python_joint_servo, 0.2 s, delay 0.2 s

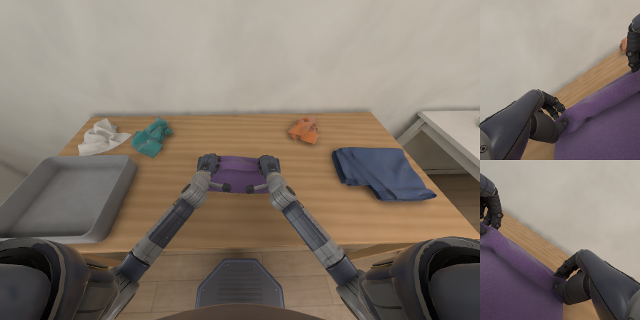R joints 77 17 -108 100 -29 -35 53, 536 -95 839, 53 11 -84, 84 4 54, 3, tips 17 41 122, 21 59 127, 5 57 126, -12 49 122, -27 50 110. L joints 74 20 -105 99 -27 -34 54, 543 105 839, 53 -11 -84, -84 5 -54, 2, tips 22 -45 121, 27 -64 127, 5 -60 126, -13 -53 122, -27 -55 109. Torso joints 573. Base. Head 0 52. Camera 109 0 1427, 62 0 -79, 0 -100 0
right.servo_j([1.337, 0.297, -1.878, 1.744, -0.509, -0.616, 0.931])
right.gripper.move(0.003)
right.move_thumb(0.017, 0.041, 0.122)
right.move_index(0.021, 0.059, 0.127)
right.move_middle(0.005, 0.057, 0.126)
right.move_ring(-0.012, 0.049, 0.122)
right.move_little(-0.027, 0.050, 0.110)
left.servo_j([1.294, 0.344, -1.831, 1.731, -0.466, -0.601, 0.936])
left.gripper.move(0.002)
left.move_thumb(0.022, -0.045, 0.121)
left.move_index(0.027, -0.064, 0.127)
left.move_middle(0.005, -0.060, 0.126)
left.move_ring(-0.013, -0.053, 0.122)
left.move_little(-0.027, -0.055, 0.109)
torso.move(0.573)
base.move(0.000, 0.000, 0.000)
head.move(-0.002, 0.902)

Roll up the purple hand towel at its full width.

right.servo_j([1.408, 0.313, -1.972, 1.763, -0.544, -0.624, 0.978])
right.gripper.move(0.000)
right.move_thumb(0.020, 0.072, 0.105)
right.move_index(0.019, 0.032, 0.115)
right.move_middle(0.005, 0.044, 0.120)
right.move_ring(-0.013, 0.049, 0.122)
left.servo_j([1.372, 0.349, -1.919, 1.753, -0.491, -0.603, 0.962])
left.gripper.move(0.000)
left.move_thumb(0.020, -0.071, 0.106)
left.move_index(0.020, -0.039, 0.116)
left.move_middle(0.005, -0.047, 0.120)
left.move_little(-0.027, -0.054, 0.109)
head.move(0.000, 0.902)
